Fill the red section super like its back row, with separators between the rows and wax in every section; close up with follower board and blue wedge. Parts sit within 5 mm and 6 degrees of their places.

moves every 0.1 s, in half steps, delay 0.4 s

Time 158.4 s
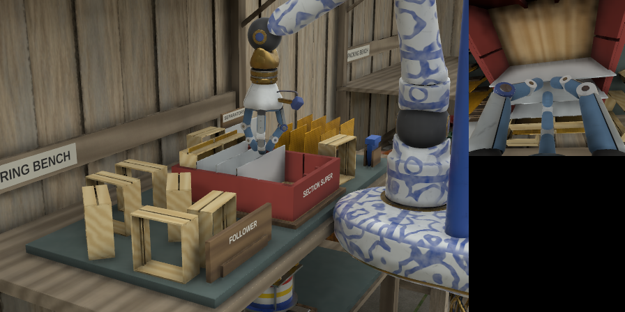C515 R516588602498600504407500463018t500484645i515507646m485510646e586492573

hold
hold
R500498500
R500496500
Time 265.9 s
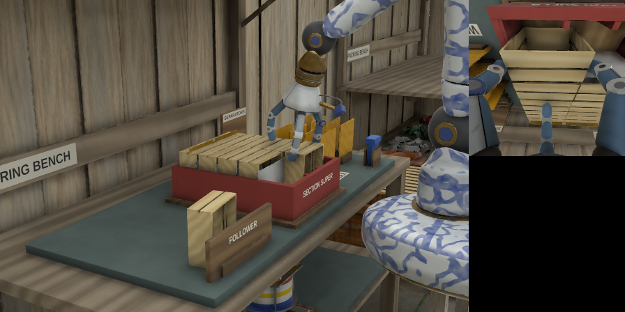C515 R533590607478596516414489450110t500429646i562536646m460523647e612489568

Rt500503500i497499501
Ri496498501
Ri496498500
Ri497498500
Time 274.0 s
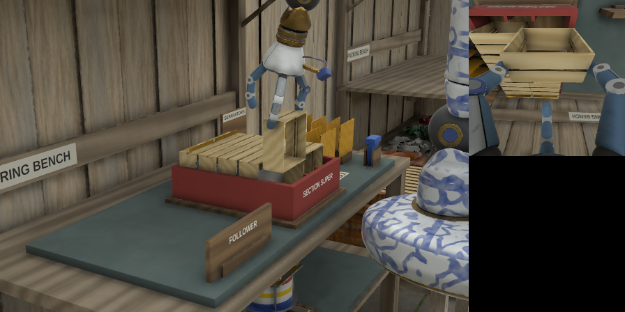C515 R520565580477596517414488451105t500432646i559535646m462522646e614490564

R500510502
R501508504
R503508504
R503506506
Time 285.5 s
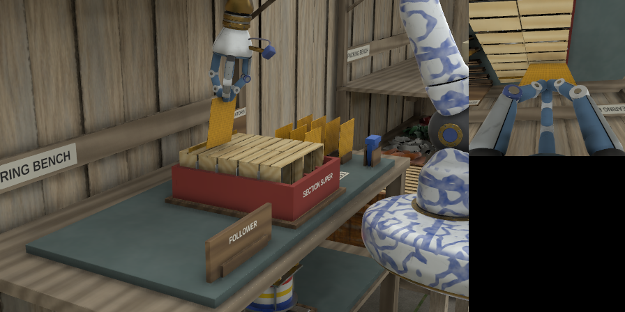C515 R496560598485599506412489455000t500492646i506503646m492505647e586495583

R500510498499498494500
R498508500
R498508502499500496500
R497508505497500494500
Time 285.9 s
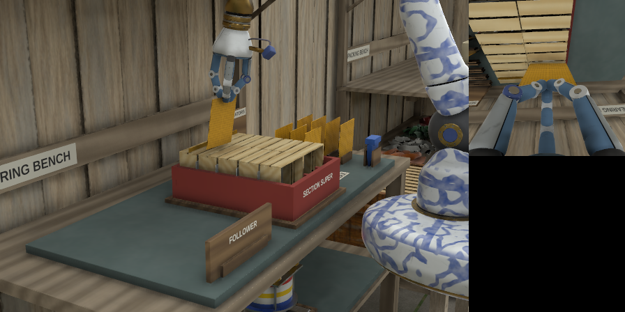C515 R496561598485599504412489454000t500492646i506503646m492505647e586495583

R495508507495500495500
R498504509497500496500
R500504510497500496500
R498504511497500494500
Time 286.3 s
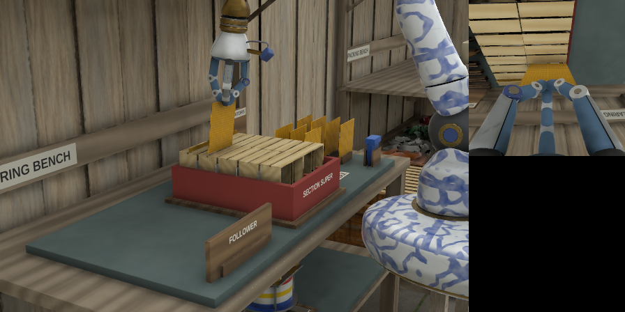C515 R496563598489599504412492453000t500492646i506503646m492505647e584496584

R494506509495500493500
R493508505496500491500
R492508499i490496494m512493492
R495508495504500497500
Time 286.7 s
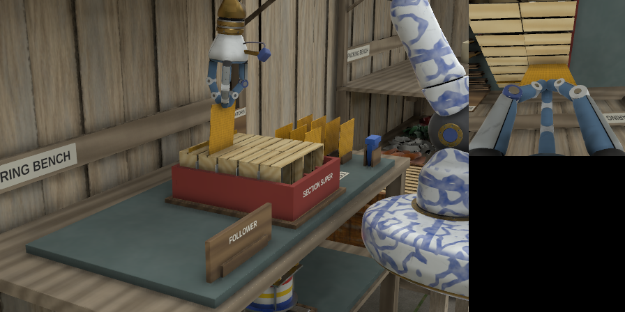C515 R496564600492600501412493454000t500492646i506503646m492505647e581498586

R497504494
hold
hold
hold
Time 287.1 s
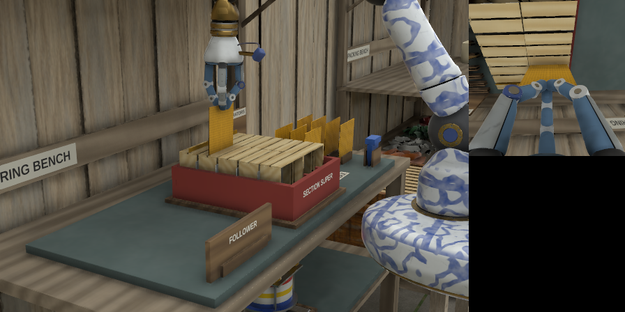C515 R494565601497600499411497454000t500492646i506503646m492505647e577501588

R499516496504500497500
R497534493507500495500
R495550493
R498560498
R502566502
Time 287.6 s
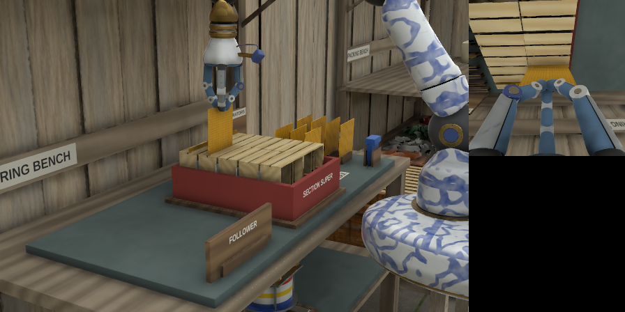C515 R494566600497600501411498454000t500492646i506503646m492505646e576501588

R502566502
R500552500
R500534500t500506497i493497496m509494495
R502516500t500502499i497499499m503498498
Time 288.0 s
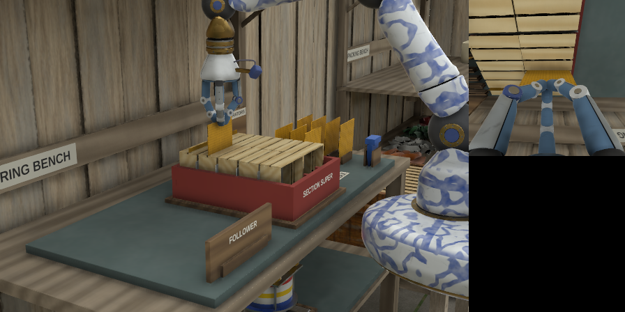C515 R493576599500600504411502454000t500492646i506503646m492505646e574502588

Rt500499500i501500500m499500500
Rt500499500i501501500m499501500
Rt500498500i502501500m499501500
Rt500498500m499501500
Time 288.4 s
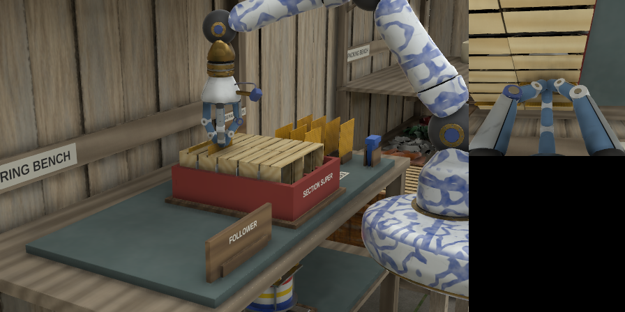C515 R493586599500600504411502454000t500492646i506503646m492505647e572503589

Rt500496500i504502500m497502500
hold
Ri503502500m498501499
Rt500498500
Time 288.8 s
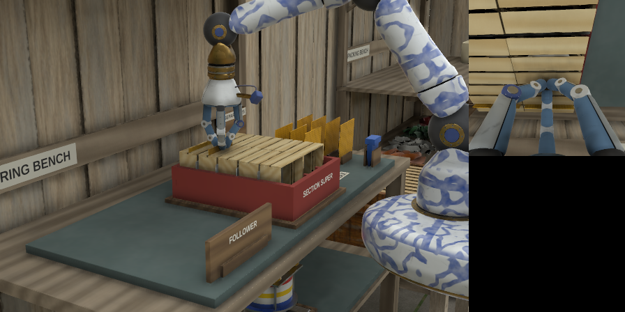C515 R494587599500600504411501454004t500491646i508504647m490506647e572503589

Rt500499500i501501500
hold
Ri500501500
hold
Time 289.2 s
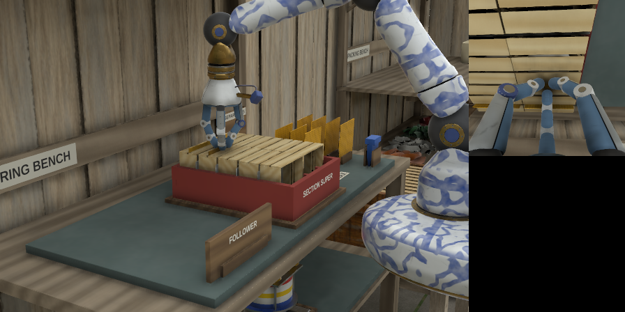C515 R494587599499600504411501454012t500487646i512506646m488508647e572503589

hold
R505482505t500497500i503502500m498501500
R515466514
R541470535i502501500
R566484557
R580494571
R583496574500498498500
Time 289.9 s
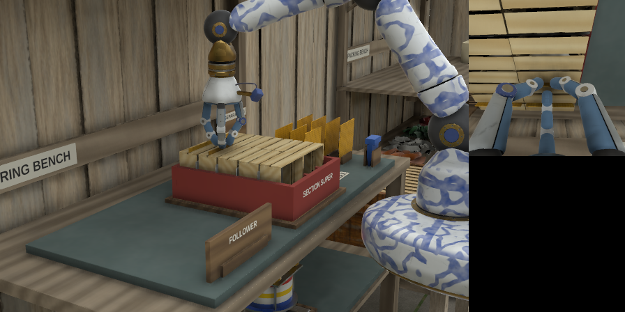C515 R494586600500600504411501454014t500485646i513507646m487508646e573503589

R583498574
R583498574
R585498574498500498500
R585498576
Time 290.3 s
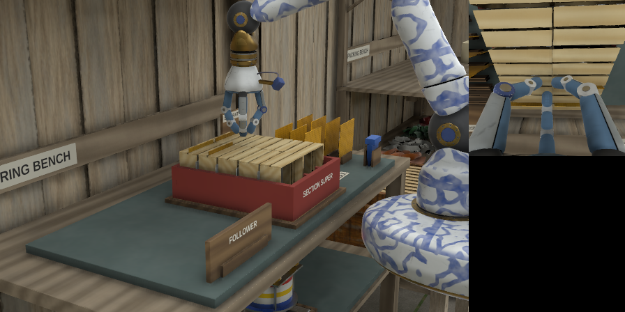C515 R508582612499600504411501454018t500483646i515509646m486509646e583498589

R583498574
R583498574
R585498572500498498500
R585498574
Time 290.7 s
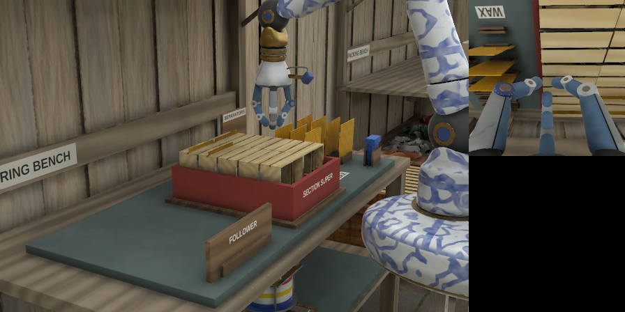C515 R525581628499600503412500453018t500483646i515509646m486509646e593494589

R585498574500500498500
R583498574
R583498574500500498500
R585498574
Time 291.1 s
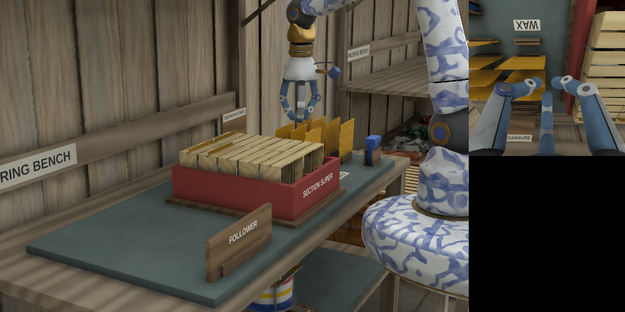C515 R543581643499600502412500452018t500483646i515509646m486509646e599493589

R583502572500500498500
R578506571
R564518557
R546526540502498498500
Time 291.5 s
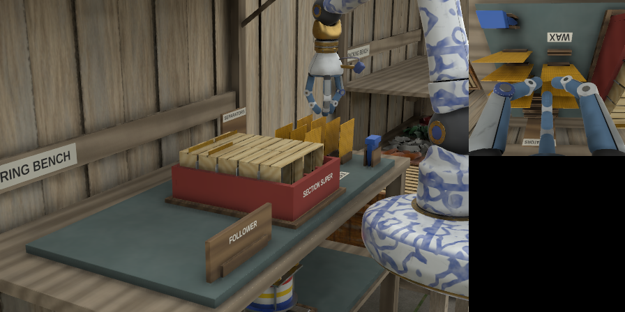C515 R560581659500600501412500452018t500483646i515509646m486509646e602493592

R524520520
hold
hold
hold
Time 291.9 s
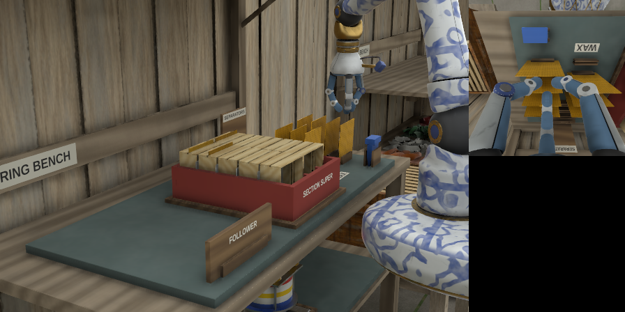C515 R575583672500600501412500452018t500483646i515509646m486509646e604495599

R498506500500502500500
R498512500
R498514500498502500500
R498514500
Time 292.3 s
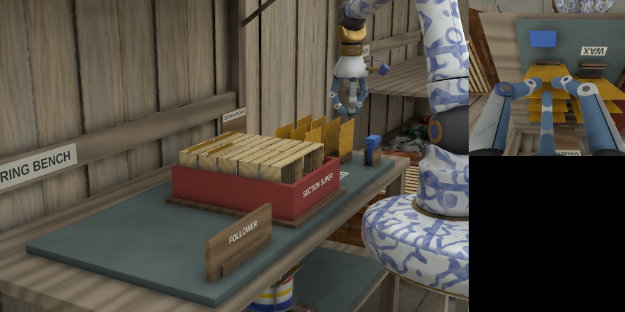C515 R577585674501600501413501451018t500483646i515509646m486509646e604496601

R500518500
R500522500t500503500i498499500m501499500
R500518500t500505500i496498500m503498500
R500510500t500505500i496498500
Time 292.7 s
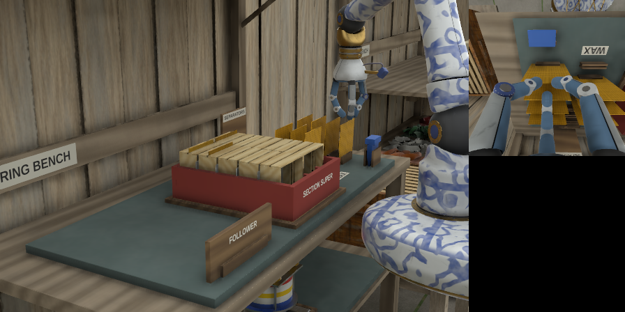C515 R577587674501600501412501452018t500483646i515509646m486509646e604496602

R500504500t500505500i496497500m504498500
Rt500505500i496497500m504498500
Rt500505500i496497500m504498500
R500500500t500505500i495498500m504497500
